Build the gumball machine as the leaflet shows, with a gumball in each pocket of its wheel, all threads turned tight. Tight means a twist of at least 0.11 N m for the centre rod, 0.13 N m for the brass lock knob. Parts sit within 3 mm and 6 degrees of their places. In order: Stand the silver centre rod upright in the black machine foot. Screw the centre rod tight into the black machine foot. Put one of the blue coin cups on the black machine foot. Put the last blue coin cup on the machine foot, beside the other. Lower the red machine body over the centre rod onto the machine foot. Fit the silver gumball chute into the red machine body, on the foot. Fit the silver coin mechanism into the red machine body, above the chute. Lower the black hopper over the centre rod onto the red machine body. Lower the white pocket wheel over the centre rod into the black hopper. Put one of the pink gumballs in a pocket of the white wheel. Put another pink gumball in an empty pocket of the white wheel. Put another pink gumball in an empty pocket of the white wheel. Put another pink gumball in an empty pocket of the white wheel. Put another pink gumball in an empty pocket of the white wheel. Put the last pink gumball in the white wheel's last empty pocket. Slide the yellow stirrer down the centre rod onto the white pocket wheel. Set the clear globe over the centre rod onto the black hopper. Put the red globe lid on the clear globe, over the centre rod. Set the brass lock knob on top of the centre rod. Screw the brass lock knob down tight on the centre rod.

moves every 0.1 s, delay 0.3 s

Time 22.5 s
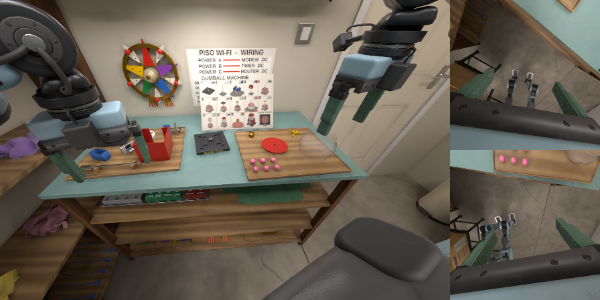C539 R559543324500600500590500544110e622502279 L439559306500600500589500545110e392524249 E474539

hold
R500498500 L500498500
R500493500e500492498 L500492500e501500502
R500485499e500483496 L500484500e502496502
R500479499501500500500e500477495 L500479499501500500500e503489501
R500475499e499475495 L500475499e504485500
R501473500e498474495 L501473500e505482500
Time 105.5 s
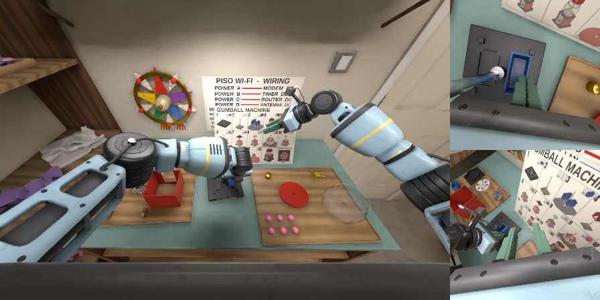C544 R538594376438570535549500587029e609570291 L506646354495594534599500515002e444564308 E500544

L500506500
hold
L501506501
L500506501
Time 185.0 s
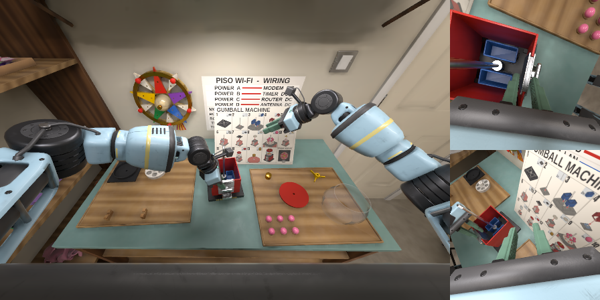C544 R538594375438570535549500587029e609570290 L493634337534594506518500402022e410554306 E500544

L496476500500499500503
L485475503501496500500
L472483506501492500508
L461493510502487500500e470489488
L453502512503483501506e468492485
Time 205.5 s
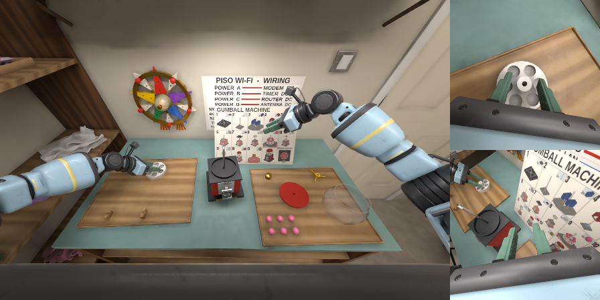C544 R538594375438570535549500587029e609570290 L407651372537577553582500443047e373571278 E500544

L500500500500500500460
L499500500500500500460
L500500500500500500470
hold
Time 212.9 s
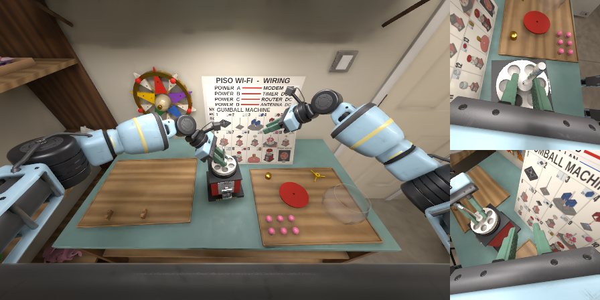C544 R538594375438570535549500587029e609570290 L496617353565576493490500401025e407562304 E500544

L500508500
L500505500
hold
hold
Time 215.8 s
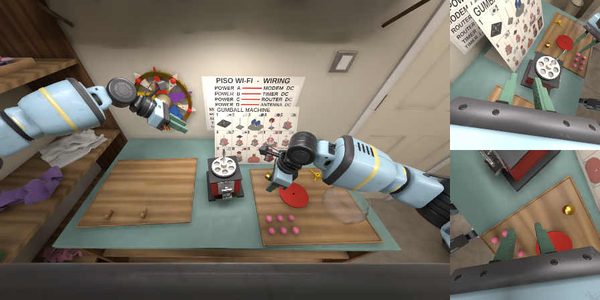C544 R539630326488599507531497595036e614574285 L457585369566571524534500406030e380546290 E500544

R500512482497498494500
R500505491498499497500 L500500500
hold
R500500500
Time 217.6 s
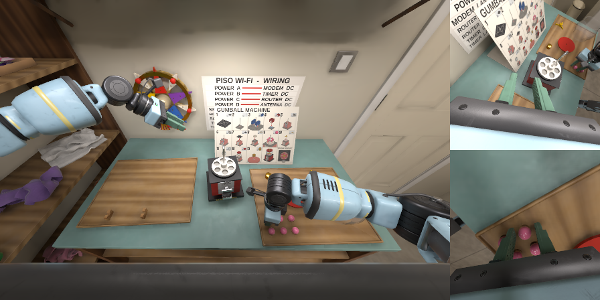C544 R539657311504600499525500597036e607586283 L456585369567570525535500406030e380546290 E500544

hold
hold
hold
hold
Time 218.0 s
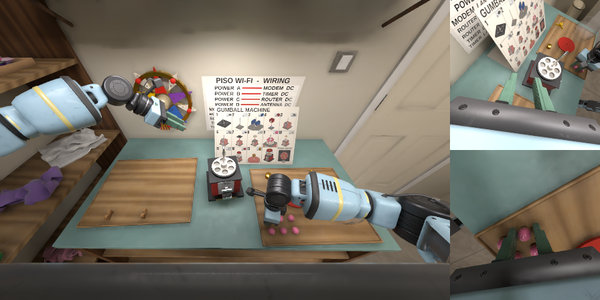C544 R539657311504600499525500597023e607586283 L456585369567570525535500406030e380546290 E500544

R500500500500500500495
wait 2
R500493500e501494503
R499485501
R491475503
R482469504
R473464508
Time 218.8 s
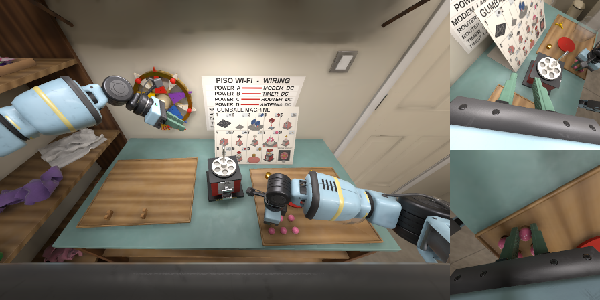C544 R539654311504600499525500597022e608584284 L456585369567570525535500406030e380546290 E500544

R468464510
R465463511
R465463510
R465463510
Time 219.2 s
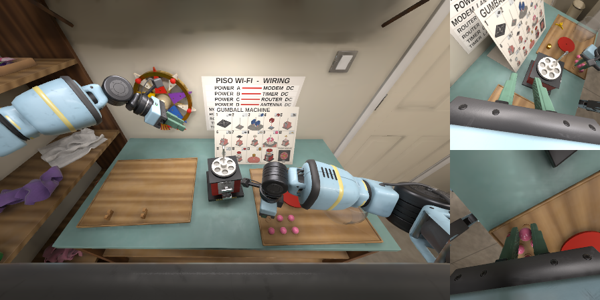C544 R530641314504600499525500597022e600581292 L456585369567570525535500406030e380546290 E500544

R465464512
R465468514e465479519
R464473517e465471519
R463480521e463474515
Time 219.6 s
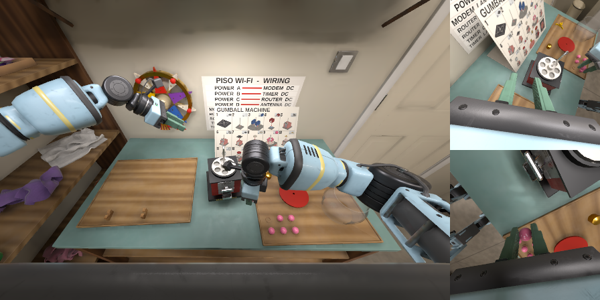C544 R515625318504600498525501597022e585575301 L456585369567570525535500406030e380546290 E500544

R462486525e459483510
R461491529e456488507
R462496533
R469501536
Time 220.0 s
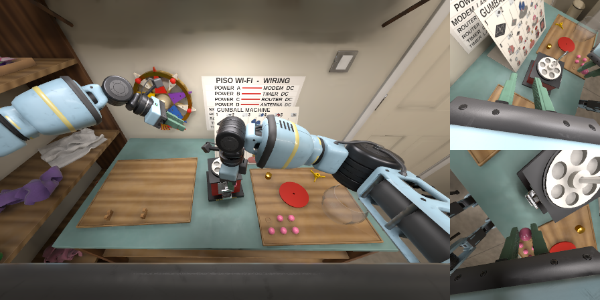C544 R499614327504600498525501597022e568565308 L456585369567570525535500406030e380546290 E500544

R478504538
R496509541501500501500
R510514541
R513518530
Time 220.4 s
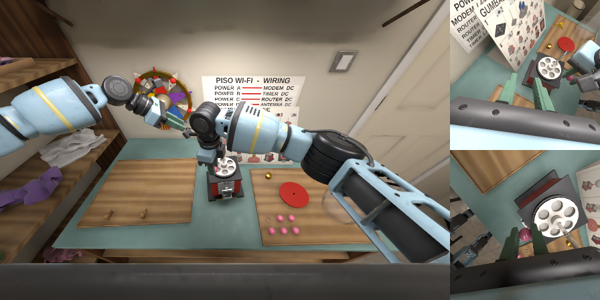C544 R483613343505600497525501597022e549561308 L456584369567570525535500406030e380545290 E500544

R508519515
R503512505
hold
hold
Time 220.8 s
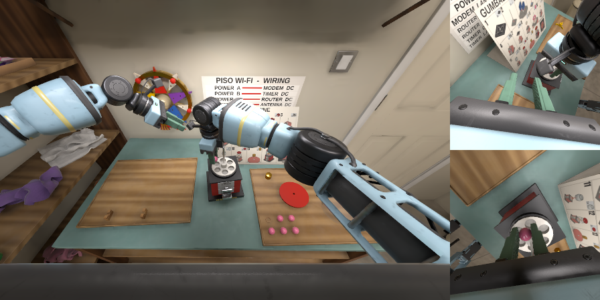C544 R486619355504600498525501597022e544562307 L456584369566571525535500406030e380546290 E500544

R501501501
hold
hold
R500503499
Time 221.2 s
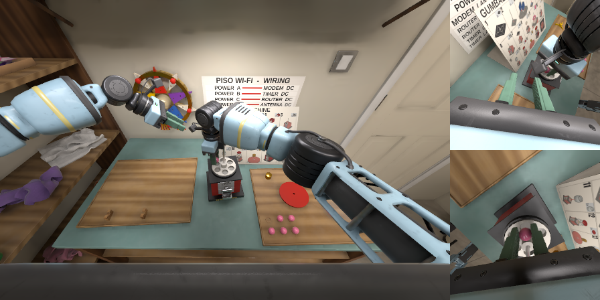C544 R487621356504600498525501597022e544563307 L456584369567570525535500406030e380546290 E500544

R500505499500499500500
R501507500
R501506500500499500510
R500504500500500500506
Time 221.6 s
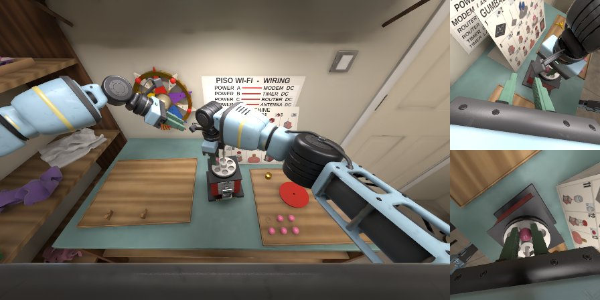C544 R487622355504600498525501597022e544563307 L456584369567570525535500406030e380546290 E500544

hold
hold
hold
hold
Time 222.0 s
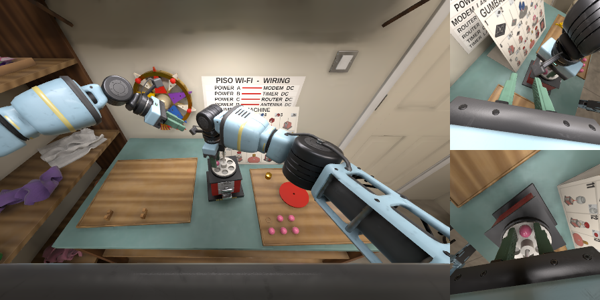C544 R487624356504600498524501597028e544564307 L456584369567570525535500406030e380546290 E500544

hold
R500487499
R499474497
R493473488500501500500e504486503
R487483476500502499503
R488495465500505499500
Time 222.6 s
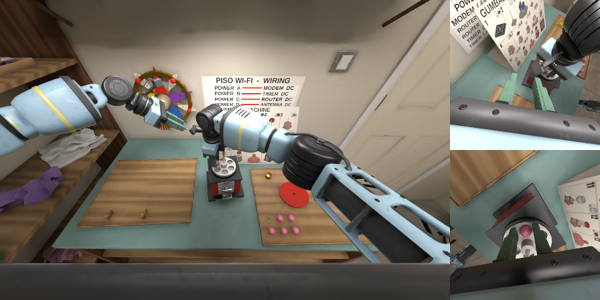C544 R487620355504600498524501597028e545562307 L456584369567570525535500406030e380546290 E500544

R496506460500509500500
R512513460499513501500
R527516461499516500500
R535518462499517500500e546518496
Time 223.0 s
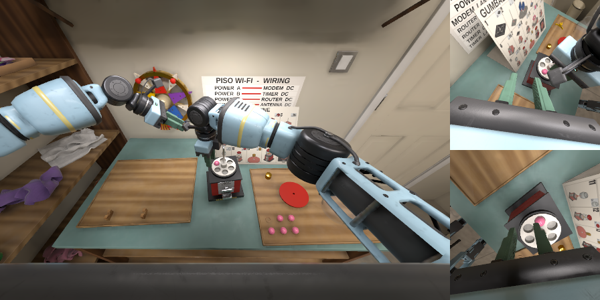C544 R483615342504600499532500595031e550563308 L456585369567570525535500406030e380546290 E500544

R538519463499518500503
R539519465499518500500
R540518468499517500503
R544518472499517500500
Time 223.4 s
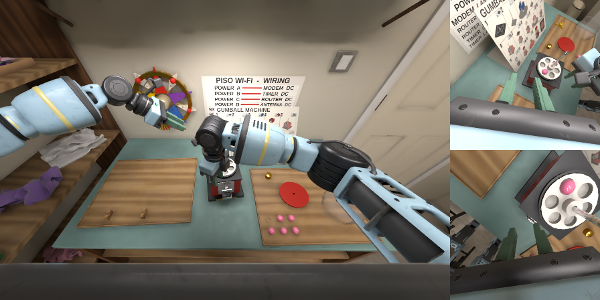C544 R494621327503600498551500586031e569571306 L456584369567570525535500406030e380546290 E500544

R547518476499517500500
R548517478499517500500
R547517479499517500500
R545517479499516499500
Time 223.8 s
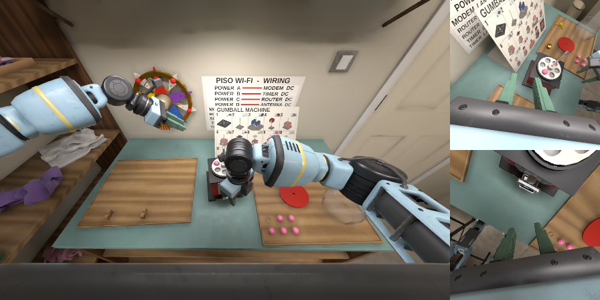C544 R512629314502600497572501570035e589578299 L456584369567570525535500406030e380546290 E500544

R542515481500515499500
R532511486500511500500
R520507491499507500500e519496485
R509503496
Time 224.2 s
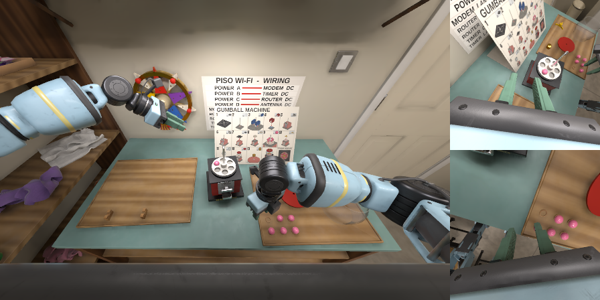C544 R532636304502600496587501550035e608581286 L456584369567570525535500406030e380546290 E500544

R502501499
R500501500500500500500
R500500500
R500501500
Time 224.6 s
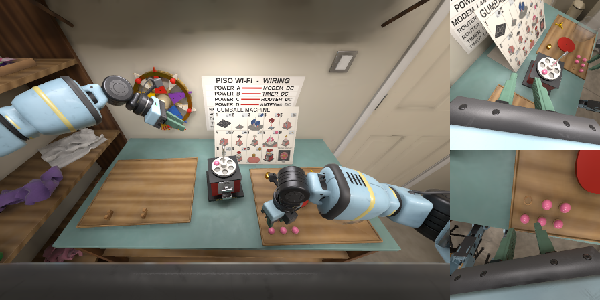C544 R540639301502600495591501541035e613580282 L456585369567570525535500406030e380546290 E500544

R500505500
R500512499
R500522499
R500529498
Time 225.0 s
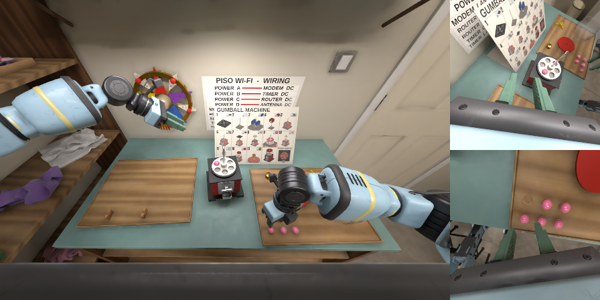C544 R540639301501600495591501541035e613581282 L456585369567570525535500406030e380546290 E500544

R500530498
R500527499
R500519500
R500511500
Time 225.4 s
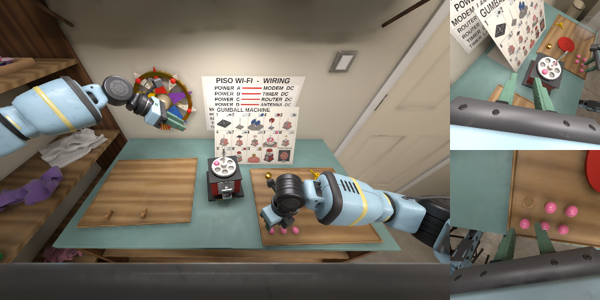C544 R540651300502600495591501541035e612585280 L456585369567570525535500406030e380546290 E500544

R500505501
hold
R499500500
R499500500500500500483
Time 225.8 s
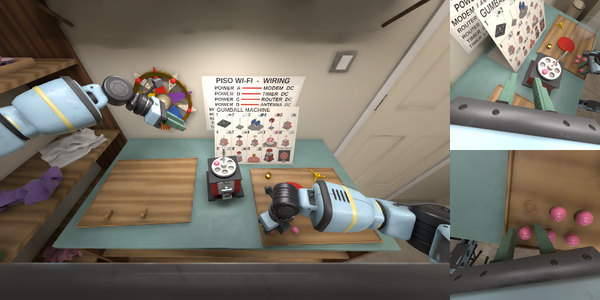C544 R540657300502600495591500542035e611588279 L456585369567570525535500406030e380546290 E500544

R500500500
hold
hold
hold
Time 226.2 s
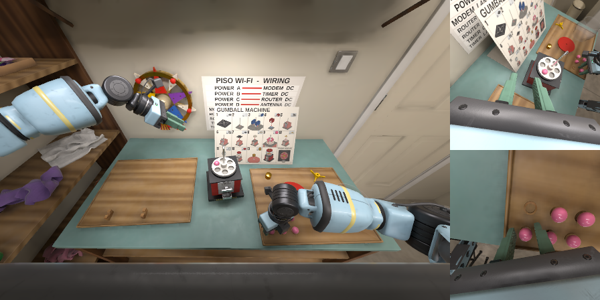C544 R540657300502600495591500542023e611588279 L456585369567570525535500406030e380546290 E500544

R500500500500500500495
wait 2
R500492500
R500483502
R497474511500502500500
R494468521500504500500e495486516
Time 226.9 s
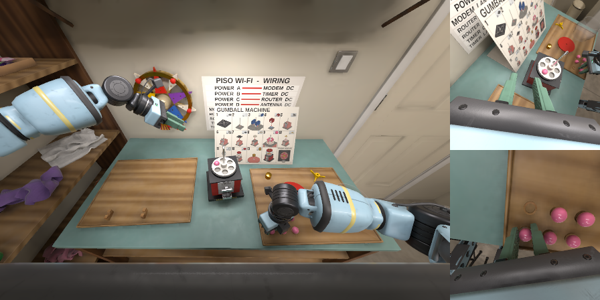C544 R540656300502600495591501542022e611588279 L456585369567570525535500406030e380546290 E500544

R491464531500506500500e490483520
R490463536500507500500
R489462538500507500500
R489464538500507500500
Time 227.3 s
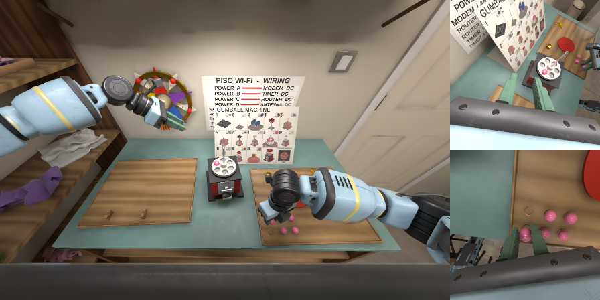C544 R538642309501600495593501536022e609582285 L456585369567571525535500406030e380546290 E500544

R489464539500507500500
R488464539500507500500
R486469539500508500500
R482474540500508500500
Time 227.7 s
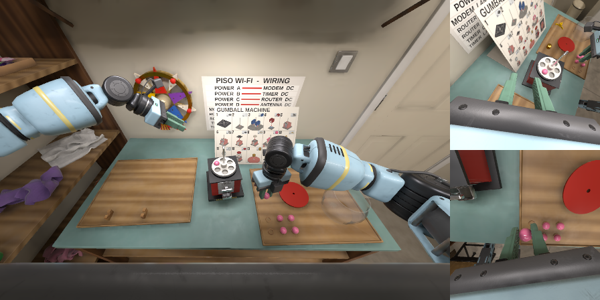C544 R532625328500600495597501525022e601575294 L456585369567570525535500406030e380546290 E500544

R478480541501509500500
R475485543501509500500e461484519
R471492544501510500500e455485517
R468497543501510500500e448487514
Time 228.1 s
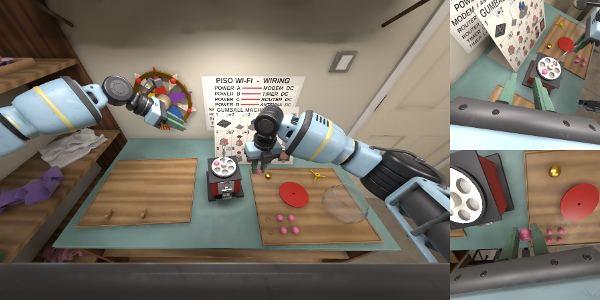C544 R524614346500600494599501512022e588569302 L456585369566570525535500406030e380546290 E500544

R466500537501509500500
R464503529501508500500
R460509512501507500500
R457514496502505500500 L500500500
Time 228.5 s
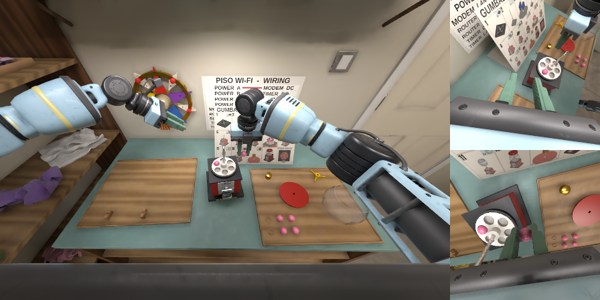C544 R512613361499600494600501499022e565562308 L456584369567570525535500406030e380545290 E500544

R468519491
R482519494
R494513498500500501500
hold
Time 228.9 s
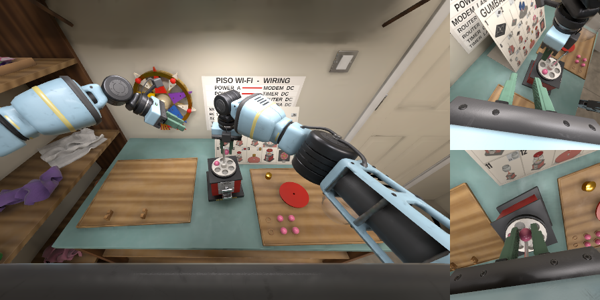C544 R495619362499600495600501492022e548563308 L456584369567570525535500406030e380546290 E500544

hold
hold
hold
R500503500
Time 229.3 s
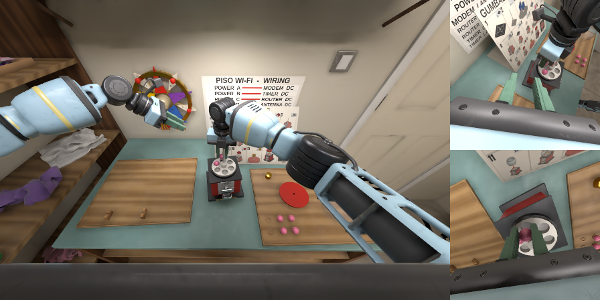C544 R494621361498600495600502492022e547564307 L456584369567570525535500406030e380546290 E500544

R501506500500500499500
R501508500
R501507500499501499510
R501504500499501499506
hold
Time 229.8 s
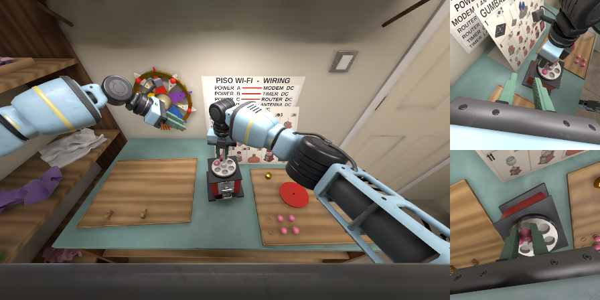C544 R494623361499600495600501492022e546565307 L456584369567570525535500406030e380546290 E500544

hold
hold
hold
hold
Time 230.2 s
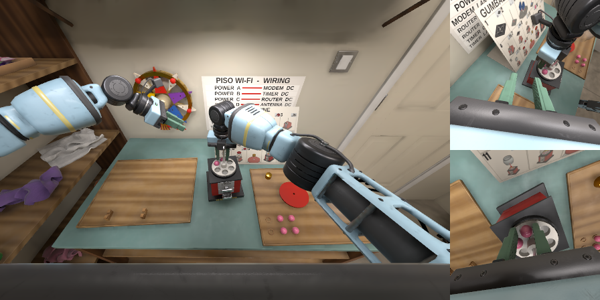C544 R494624361500600494600500491028e545565307 L456584369567570525535500406030e380546290 E500544

R500487500
R502474499501500500500
R513473496502501499500e525489505
R528480492503503499503
R541490488504504498500
R549497485505505498500
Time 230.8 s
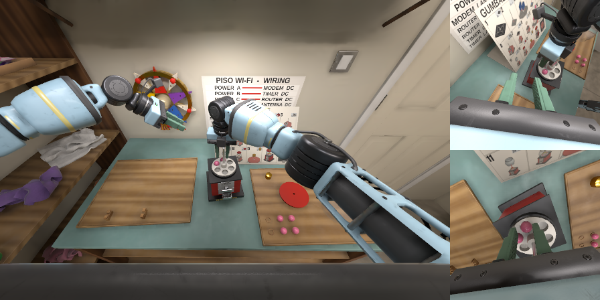C544 R497616361500600496600499490028e551562308 L456584369567570525535500406030e380546290 E500544

R552501483506506498500
R552501481506506498500
R549502476506506498500e555504482
R545503472507506498503
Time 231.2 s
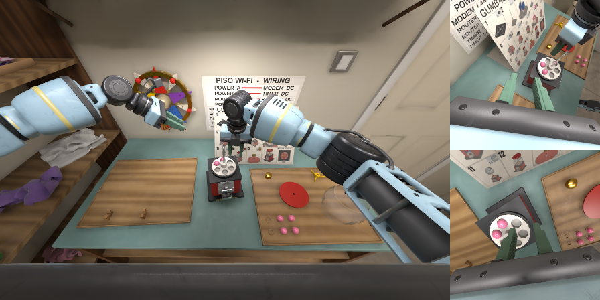C544 R513613356502600503599498484031e576565306 L456584369567570525535500406030e380546290 E500544

R538507467507506498500
R531514463506506498500
R523523462505506499500
R518530461505505499500
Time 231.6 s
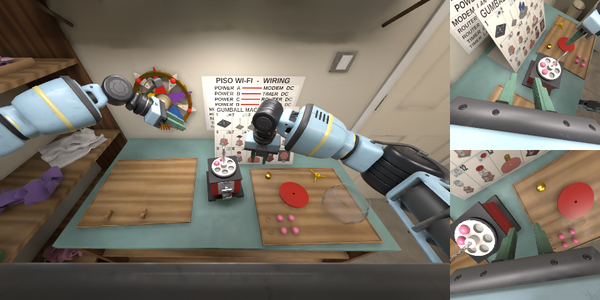C544 R534614346506599514597498475034e599568298 L456585369567570525535500406030e380546290 E500544

R515533460505505499500
R514532461505505499503
R514532463505504499500e518512477
R513530465504504499500
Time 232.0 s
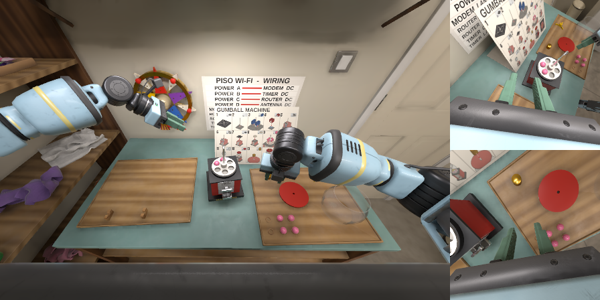C544 R543624328509597522594499467034e611575287 L456585369567570525535500406030e380546290 E500544

R510522474503503500500
R506513484502502500500
R503506492
hold
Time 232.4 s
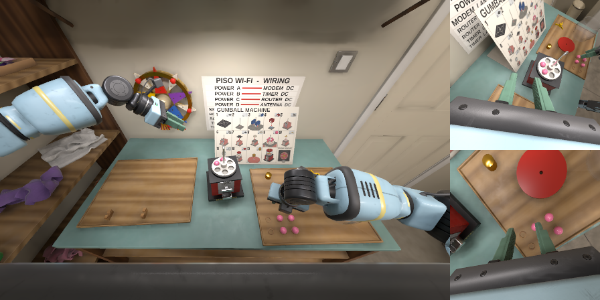C544 R549637313512595528592500461037e618580277 L456585369567570525535500406030e380546290 E500544

hold
hold
R500505501
R501512502
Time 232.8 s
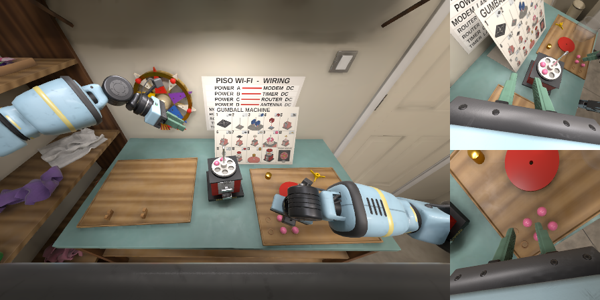C544 R550639310512595529592501460037e618581276 L456585369567570525535500406030e380546290 E500544

R502522503
R503529504
R503528503
R502524502e498506498
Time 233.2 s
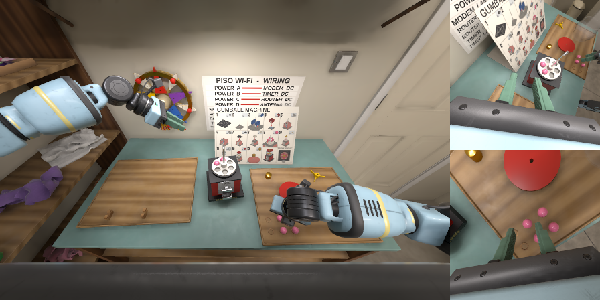C544 R551645310512595529592500460037e618583275 L456585369567570525535500406030e380546290 E500544

R500517501
R500510501
R500505500
hold
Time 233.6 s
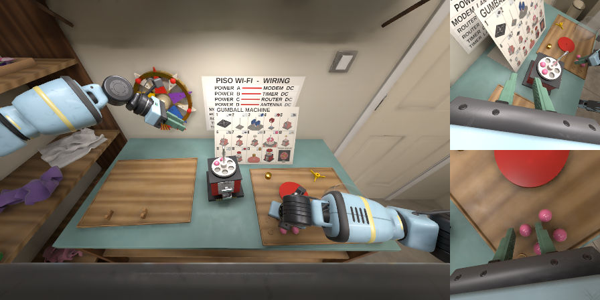C544 R552655311513595529592500460037e617586274 L456585369567570525535500406030e380546290 E500544

hold
R500500500500500500481
hold
hold
hold
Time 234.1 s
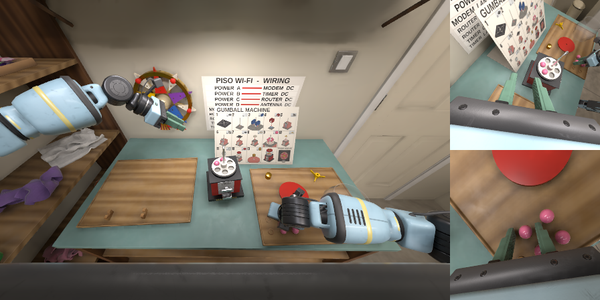C544 R552656311512595529592500460037e617587274 L456585369567570525535500406030e380546290 E500544

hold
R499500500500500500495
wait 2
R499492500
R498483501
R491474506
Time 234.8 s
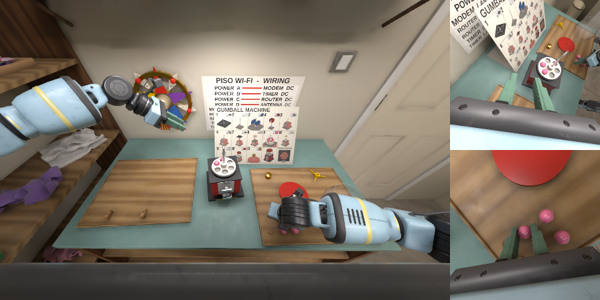C544 R552656311513595529592500460022e617587274 L456585369567570525535500406030e380546290 E500544

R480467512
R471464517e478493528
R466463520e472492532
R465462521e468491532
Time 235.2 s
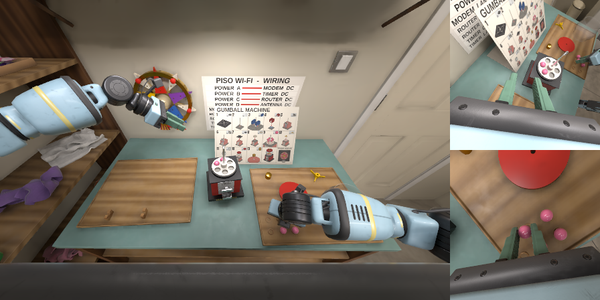C544 R547646314512595530592501460023e614585278 L456584369567570525535500406030e380546290 E500544

R465463520500499500500
R464466522
R462470523
R459476523e460482526
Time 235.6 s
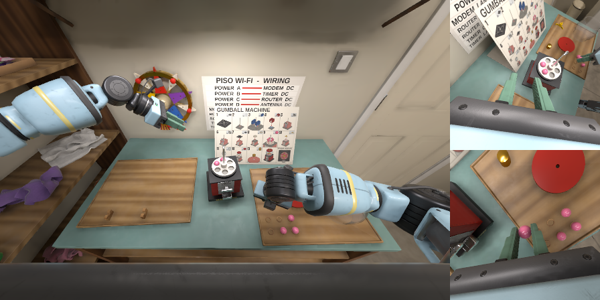C544 R534631322512595529592500460022e601581291 L456585369567570525535500406030e380546290 E500544

R457482525e459476524
R456489527e456482519
R454495528e452490514
R452499528e450494510
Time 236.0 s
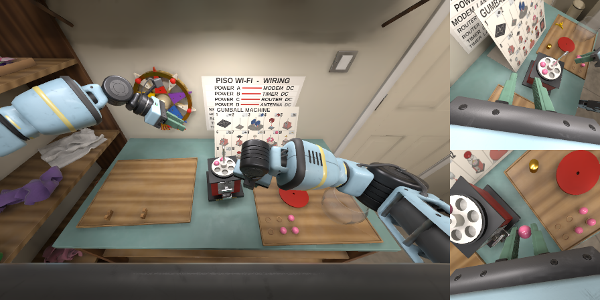C544 R517619332512595529592500460022e583573303 L456585369567570525535500406030e380546290 E500544

R454500527501499501500e451494505
R468506519e465498501
R483513510
R495512504
